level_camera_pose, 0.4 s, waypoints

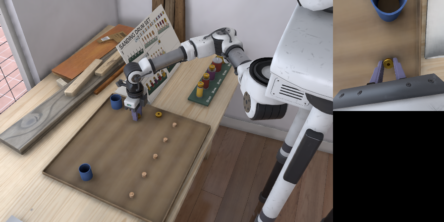R -114 930 918, 1 100 0, 39 0 92, 27. Base. Camera 952, 1 70 71, 100 -1 0
R471733480501600500539500592027 B500500500

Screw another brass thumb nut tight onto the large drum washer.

R472730480501600500539500592000
